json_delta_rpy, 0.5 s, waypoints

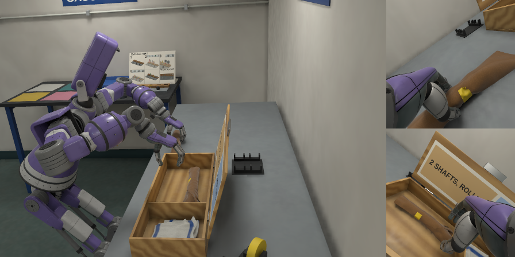R 510 -269 1033, 5 0 -100, 100 8 5, 52, tips 15 13 124, 21 80 125, 4 80 126, -12 80 122. L 448 286 876, -1 -5 -100, -100 6 0, 29, tips 17 -21 125, 21 -66 126, 5 -64 125, -13 -61 123. Base. Camera 745 -1437 1628, -11 92 -37, 99 9 -6

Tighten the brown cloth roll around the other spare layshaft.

{"right": {"position": {"x": -0.7, "y": -0.4, "z": 0.3}, "thumb": {"thumb_x": 0.1, "thumb_y": -0.2, "thumb_z": 0.0}, "index": {"index_x": 0.0, "index_y": 0.2, "index_z": 0.0}, "middle": {"middle_x": 0.0, "middle_y": -0.7, "middle_z": -0.1}, "ring": {"ring_x": 0.0, "ring_y": -0.5, "ring_z": 0.0}}, "left": {"position": {"x": 0.4, "y": -0.5, "z": 23.7}, "rotation": {"roll": 0.0, "pitch": -0.1, "yaw": 0.0}, "grip": 0.15, "thumb": {"thumb_x": 1.9, "thumb_y": -35.4, "thumb_z": -11.8}, "index": {"index_x": -0.5, "index_y": 20.4, "index_z": -7.2}, "middle": {"middle_x": 0.0, "middle_y": 11.1, "middle_z": -4.1}, "ring": {"ring_x": 1.0, "ring_y": 8.1, "ring_z": -3.0}}, "base": {"forward": 0.0, "left": 0.2, "turn_left": 0.0}}
